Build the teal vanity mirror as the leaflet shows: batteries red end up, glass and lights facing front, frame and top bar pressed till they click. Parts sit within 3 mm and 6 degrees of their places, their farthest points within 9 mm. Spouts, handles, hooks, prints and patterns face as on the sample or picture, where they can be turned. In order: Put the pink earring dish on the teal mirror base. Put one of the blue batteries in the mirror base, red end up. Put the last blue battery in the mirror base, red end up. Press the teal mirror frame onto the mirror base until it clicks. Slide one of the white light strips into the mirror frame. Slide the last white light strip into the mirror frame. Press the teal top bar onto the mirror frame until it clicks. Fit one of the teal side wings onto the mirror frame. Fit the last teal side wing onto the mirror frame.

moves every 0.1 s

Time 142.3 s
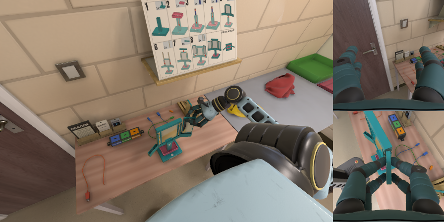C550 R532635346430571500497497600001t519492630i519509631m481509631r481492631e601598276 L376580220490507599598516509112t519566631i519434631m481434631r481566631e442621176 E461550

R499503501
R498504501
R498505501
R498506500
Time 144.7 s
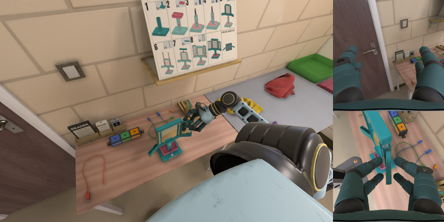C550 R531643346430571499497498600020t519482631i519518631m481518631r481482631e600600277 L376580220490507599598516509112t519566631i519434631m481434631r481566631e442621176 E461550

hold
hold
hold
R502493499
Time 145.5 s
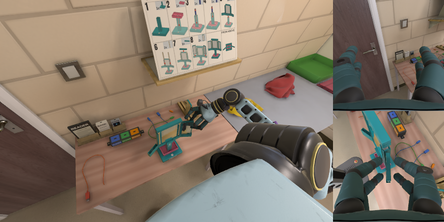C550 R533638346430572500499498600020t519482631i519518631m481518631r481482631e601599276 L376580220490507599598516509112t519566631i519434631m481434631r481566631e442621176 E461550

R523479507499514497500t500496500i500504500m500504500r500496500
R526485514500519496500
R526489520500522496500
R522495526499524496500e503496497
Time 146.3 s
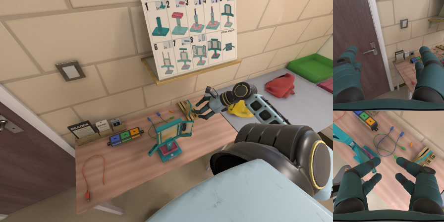C550 R545633361442577526541500591028t519478631i519522631m481522631r481478631e602597275 L376580220490507599598516509112t519566631i519434631m481434631r481566631e442621176 E461550

R503518542498525495500
R501522543497525495500
R500525543497526495500
R498528542497526495500
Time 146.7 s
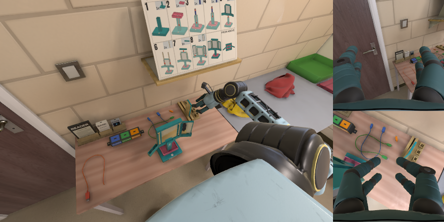C550 R546640374455581537564500577028t519478631i519522631m481522631r481478631e600598283 L376580220490507599598516509112t519566631i519434631m481434631r481566631e442621176 E461550

R498530542496525495500
R497530540496524496500
R497529538496523496500
R496526535496522496500
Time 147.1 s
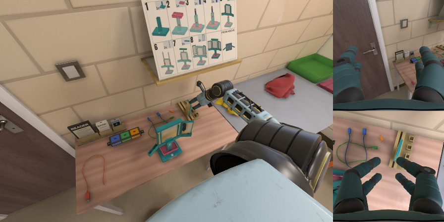C550 R546649387469585543581501558028t519478631i519522631m481522631r481478631e595600294 L376580220490507599598516509112t519566631i519434631m481434631r481566631e442621176 E461550

R496522531496520497500
R496518527497517497500
R496515522497514498500
R496512517498511498500
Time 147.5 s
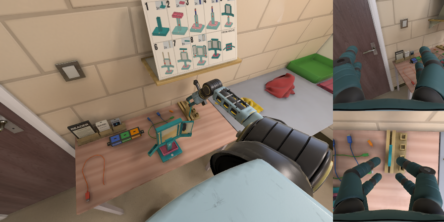C550 R545655395479587544590500543028t519478631i519522631m481522631r481478631e588602302 L376580220490507599598516509112t519566631i519434631m481434631r481566631e442621175 E461550

R497510512498508499500
R498506507499505499500
hold
hold
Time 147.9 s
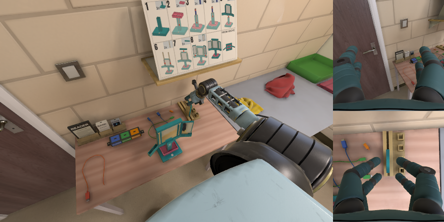C550 R545658400484588544594500535028t519478631i519522631m481522631r481478631e584603305 L376580220490507599598516509112t519566631i519434631m481434631r481566631e442621175 E461550

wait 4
R501499499
hold
hold
R500504501t500504499i500495499m500496499r500504499
R499509503t500514495i500481493m500481493r500519493
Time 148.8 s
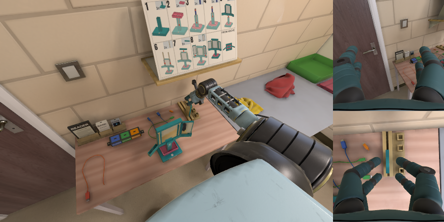C550 R545659400484588544594500534025t519480631i519520631m481521631r481479631e584603306 L376580220490507599598516509112t519566631i519434631m481434631r481566631e442621176 E461550

R497515506t500505498i500493498m500493498r500507498
R496520508t500514494i500479491m500478491r500521491
R496520509t500495503i500507504m500507504r500493504
R497520508i500508504m500508504r500492504
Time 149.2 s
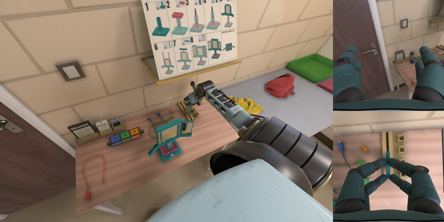C550 R543664403484589544594500534004t519488629i519508627m481511628r481488628e580604308 L376580220490507599598516509112t519566631i519434631m481434631r481566631e442621176 E461550

R498520506m500511505r500490505
R498514506t500502501i500500502m500500502r500499502
R499507503501500501500r500503500
R499504500t500505500m500494500r500505500
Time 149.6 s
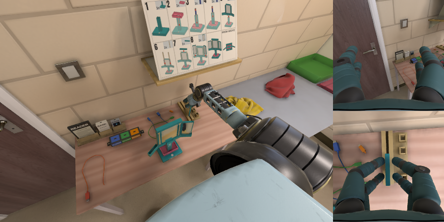C550 R543669404484588544594500535010t519487631i519513631m481515631r481484631e577606309 L376580220490507599598516509112t519566631i519434631m481434631r481566631e442621175 E461550

Rt500505500i500495500m500494500r500505500
Rt500505500i500495500m500494500r500505500
Rt500505500i500495500m500494500r500505500
Rt500500499i500500499m500499500r500505500
Rt500502499i500497499m500497499r500502499
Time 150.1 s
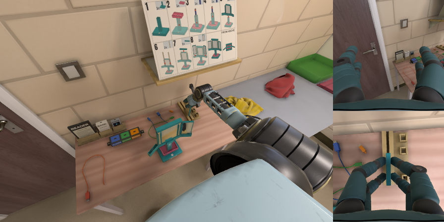C550 R543669404483588544594500535006t519489631i519511632m481511632r481489632e576606309 L376580220490507599598516509112t519566631i519434631m481434631r481566631e442621176 E461550

R501499499t500513494i500480490m500480490r500518491
R501495499t500524487i500465478m500465477r500532479
R501490499t500530480i500458466m500458465r500540467
R500484499i500459467m500459466
R500482499t500528481r500539468e508493502
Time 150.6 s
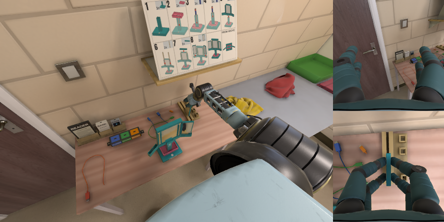C550 R543667404483588544594500534001t519492630i519509631m481508631r481491630e577605308 L376580220490507599598516509112t519566631i519434631m481434631r481566631e442621175 E461550

R500485499t500528482r500539469
hold
hold
hold
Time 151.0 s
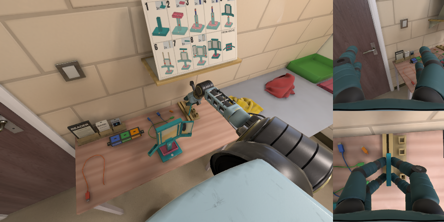C550 R543664404484588544594500534001t519492630i519509631m481508631r481491630e579604309 L376580220490507599598516509112t519566631i519434631m481434631r481566631e442621176 E461550

hold
R498497496501498500500
R493495493503496501500
R485493486504492502500
R476491480505489503500
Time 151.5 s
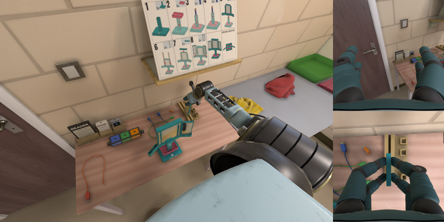C550 R541663403481587546593500538001t519492630i519509631m481508631r481491630e580604307 L376580220490507599598516509112t519566631i519434631m481434631r481566631e442621175 E461550

R467489472505486503500
R459487466505483503500
R453485462505481503500
R449483459504479503500
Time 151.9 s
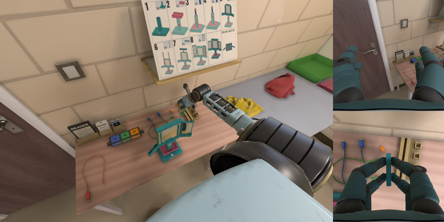C550 R529659394472584547585500552001t519492630i519509631m481508631r481491630e583605303 L376580220490507599598516509112t519566631i519434631m481434631r481566631e442621176 E461550

R447481457503479503500
R446479456502478503500e505499497
R446477456502478503500e503498501
R447476457501477502500e500497505
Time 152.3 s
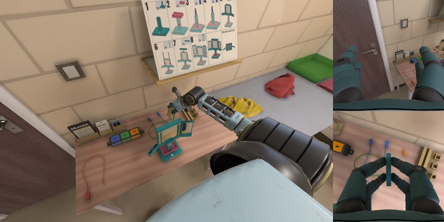C550 R514654383461582542574500568001t519492630i519509631m481508631r481491630e585606301 L376580220490507599598516509112t519566631i519434631m481434631r481566631e442621176 E461550

R448474457501477502500e497497508
R449473456500476501500
R451471456500475501500
R453471455499474500500
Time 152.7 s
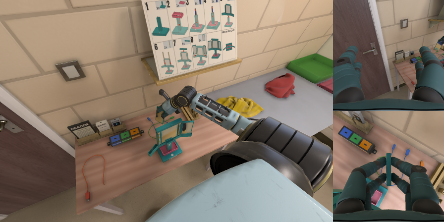C550 R496645368450581531553500585001t519492630i519509631m481508631r481491630e584605304 L376580220490507599598516509112t519566631i519434631m481434631r481566631e442621176 E461550

R457471456499474499500
R462472456499473498500
R468474458499473498500
R474476460499473498500
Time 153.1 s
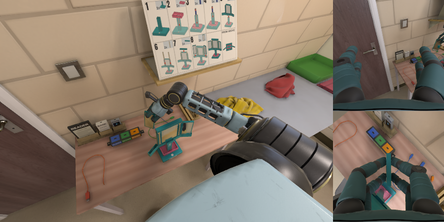C550 R483637355445582516527499596001t519492630i519509631m481508631r481491630e580604309 L376580220489507599598516509112t519566631i519434631m481434631r481566631e442621176 E461550

R480480463499473497500
R485482464500473497500
R490486466500473497500
R495489468500473497500
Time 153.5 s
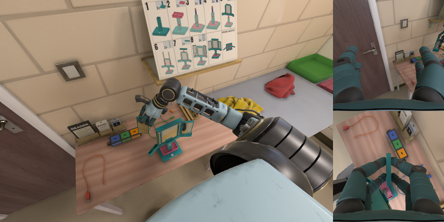C550 R477631343445584501499499600001t519492630i519509631m481508631r481491630e576603313 L376580220490507599598516509112t519566631i519434631m481434631r481566631e442621176 E461550

R499492471500473497500
R503494472500474497500
R506497475501474497500t500527483i500459466
R509499476501474497500
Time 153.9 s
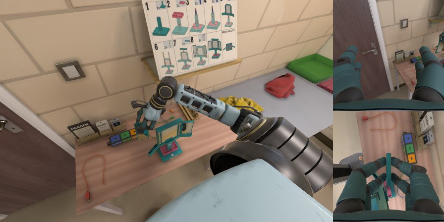C550 R477629334450586486472499596001t519492630i519509631m481508631r481491630e574601316 L376580220490507599598516509112t519566631i519434631m481434631r481566631e442621176 E461550

R512501478501473497500
R514503479501473497500
R516504481501474498500
R517505483501475498500
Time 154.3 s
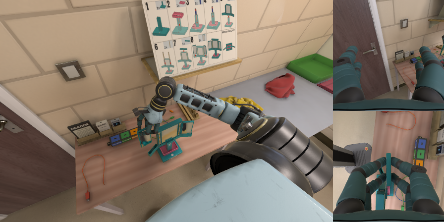C550 R481630328458587476449499586001t519492630i519509631m481508631r481491630e575600317 L376580220490507599598516509112t519566631i519434631m481434631r481566631e442621176 E461550

R516506486501477499500
R514506489500480499500
R512506492500483499500
R510505495500486499500
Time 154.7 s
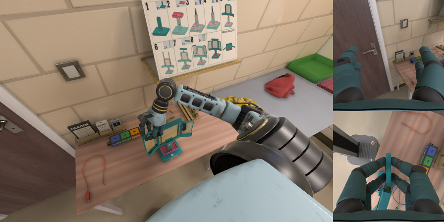C550 R486632323466588467428499570001t519492630i519509631m481508631r481491630e575599318 L376580220490507599598516509112t519566631i519434631m481434631r481566631e442621176 E461550

R508504497501489499500
R506503499501492499500
R503502499
R502501499500497500500
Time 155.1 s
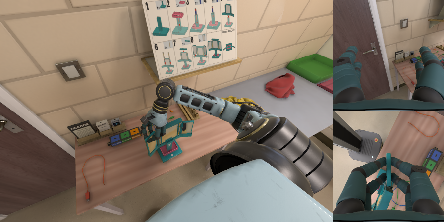C550 R488634323471589464421499562001t519492630i519509631m481508631r481491630e575598318 L376580220490507599598516509112t519566631i519434631m481434631r481566631e442621176 E461550

R501500499
hold
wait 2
R501500500
R501501502
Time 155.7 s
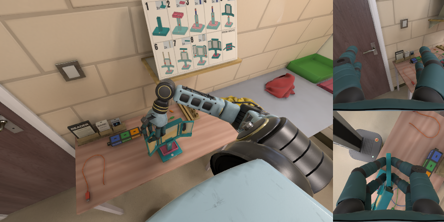C550 R488634323471588463421499561001t519492630i519509631m481508631r481491630e575598318 L376580220490507599598516509112t519566631i519434631m481434631r481566631e442621176 E461550

R501503503501501501500
R501504504
R501505503
R501505502
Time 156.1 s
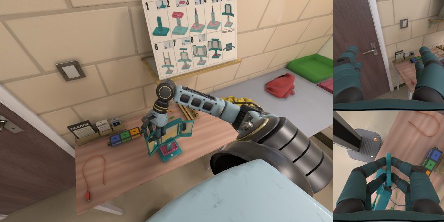C550 R488635324470588464421498561001t519492630i519509631m481508631r481491630e575598318 L376580220490507599598516509112t519566631i519434631m481434631r481566631e442621176 E461550

R501506501500500501500
R501507500
R501507500
R501507499
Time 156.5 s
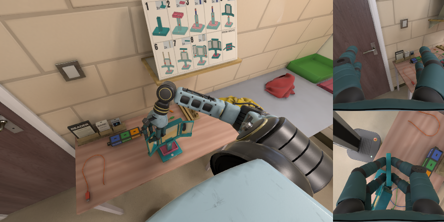C550 R488637324470588464421498561001t519492630i519509631m481508631r481491630e576599317 L376580220490507599598516509112t519566631i519434631m481434631r481566631e442621176 E461550

R501507499
R501507499
R501507499
R501507499
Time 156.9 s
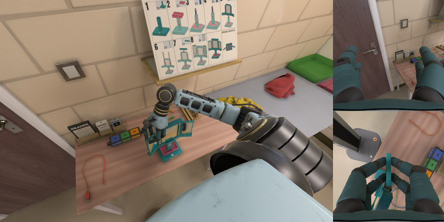C550 R488640324469588464421498561001t519492630i519509631m481508631r481491630e576599317 L376580220490507599598516509112t519566631i519434631m481434631r481566631e442621176 E461550

R501507499
R501507500t500526484i500459465m500459465r500539468
R501505500t500514493i500476486m500476486r500523487
Rt500501500i500501500m500501500r500500501
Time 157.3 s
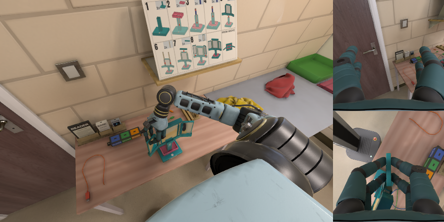C550 R488642324470588464421498561001t519491630i519509631m481508631r481491630e576600316 L376580220490507599598516509112t519566631i519434631m481434631r481566631e442621176 E461550

R500500499t500498500i500502500m500502500r500498500
Rt500496500i500504500m500504500r500496500
Rt500492499i500507499m500508499r500492499
Rt500491500i500508499m500508499r500492499
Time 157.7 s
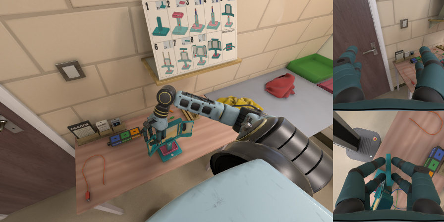C550 R488642324469588464421498561013t519485630i519514631m481514631r481486631e576600316 L376580220490507599598516509112t519566631i519434631m481434631r481566631e442621176 E461550

Rt500495501i500505500m500506500r500495500
Rm500502500
hold
R502497500
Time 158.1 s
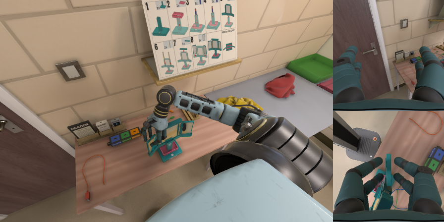C550 R488642324469588464421498561020t519482631i519518631m481518631r481482631e576600316 L376580220490507599598516509112t519566631i519434631m481434631r481566631e442621176 E461550

R502491501
R503483501
R502475500
R496471492t500488500i500512500m500512500r500488500
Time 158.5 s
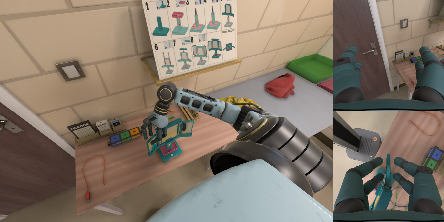C550 R488637324469588464421498561020t519482631i519518631m481518631r481482631e576599317 L376580220490507599598516509112t519566631i519434631m481434631r481566631e442621176 E461550

R487472480t500480500i500520500m500520500r500480500
R477475467499500501500
R471479458
R468483456
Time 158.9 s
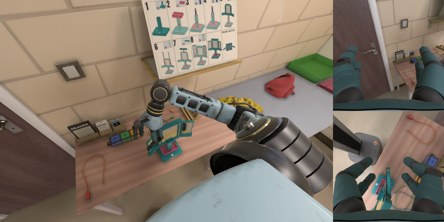C550 R481629315469588464421498562058t519463631i519537631m481537631r481463631e572600318 L376580220490507599598516509112t519566631i519434631m481434631r481566631e442621176 E461550

R468487458
R471492463
R474496469
R479498475500500500500
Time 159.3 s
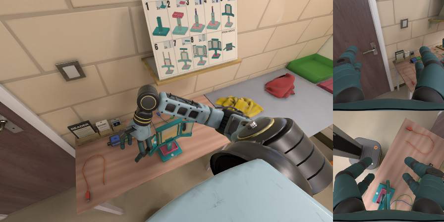C550 R472627304469588464421498561059t519462631i519538631m481538631r481462631e562604319 L376580220489507599598516509112t519566631i519434631m481434631r481566631e442621176 E461550

R483499481
R489500486501500500500
R494500492
hold
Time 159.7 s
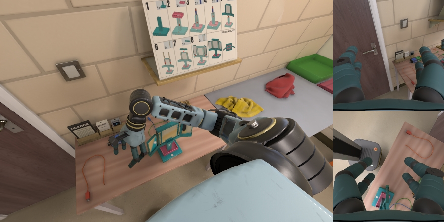C550 R468627300469588464421497561059t519462631i519538631m481538631r481462631e557606318 L376580220490507599598516509112t519566631i519434631m481434631r481566631e442621176 E461550

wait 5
R502500500
hold
hold
hold
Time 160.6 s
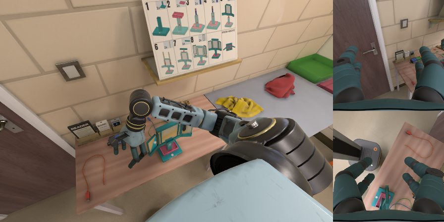C550 R468627300469588464421497562059t519462631i519538631m481538631r481462631e556606318 L376580220490507599598516509112t519566631i519434631m481434631r481566631e442621176 E461550

hold
hold
hold
hold
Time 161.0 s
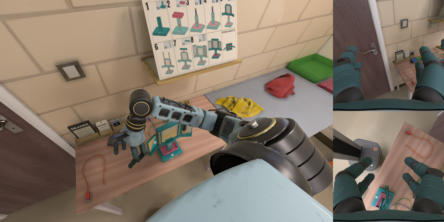C550 R468627300469588464421497562059t519462631i519538631m481538631r481462631e556606318 L376580220490507599598516509112t519566631i519434631m481434631r481566631e442621176 E461550

hold
hold
hold
hold
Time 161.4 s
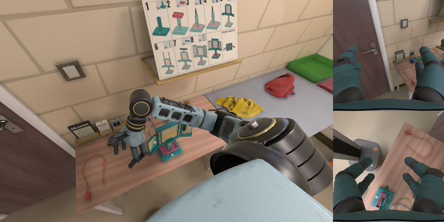C550 R468627300469588464421497562059t519462631i519538631m481538631r481462631e556606318 L376580220490507599598516509112t519566631i519434631m481434631r481566631e442621176 E461550

done
